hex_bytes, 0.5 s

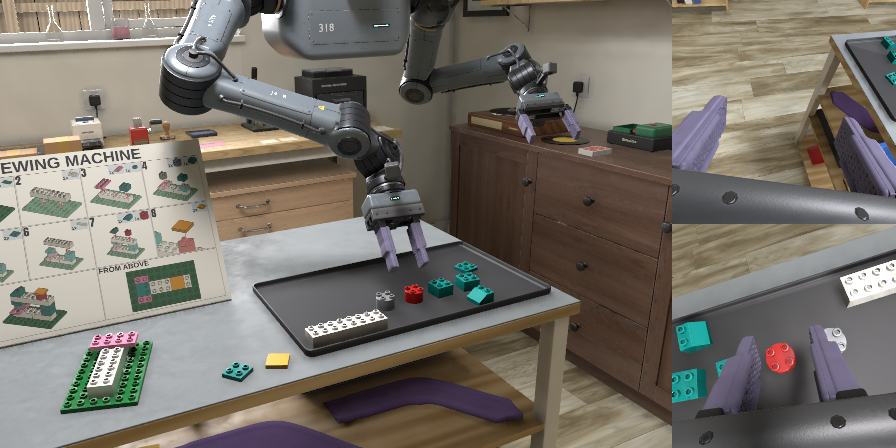R 109 395 963, 20 73 -65, -95 0 -30, 44. L 489 269 1392, 10 51 -85, -100 5 -9, 94. Base. Camera 471, -1 32 95, 100 3 0

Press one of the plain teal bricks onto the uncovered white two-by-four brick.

76632484683B82C7C088F800800800800800800000800800800
